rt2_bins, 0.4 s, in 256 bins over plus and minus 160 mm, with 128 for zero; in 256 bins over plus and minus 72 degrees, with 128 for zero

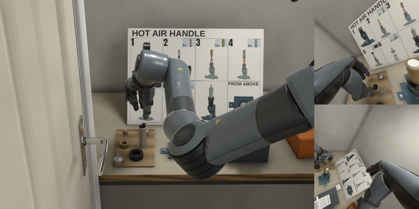R 504 -38 476, 0 0 -100, 100 0 0, 96, tips 17 -13 122, 29 106 123, 6 107 125, -18 107 121. L 682 249 133, 2 0 -100, -98 19 -2, 31, tips 17 -23 124, 26 -70 124, 6 -70 125, -13 -40 67. Camera -388 891 909, 72 -46 -52, -55 -84 -1

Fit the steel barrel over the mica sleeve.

0 128 128 128 128 128 128 0 128 128 128 128 128 128 128 128 128 128 128 128 128 128 108 128 128 128 173 128 128 128 128 128 128 128 128 128 128 128 128
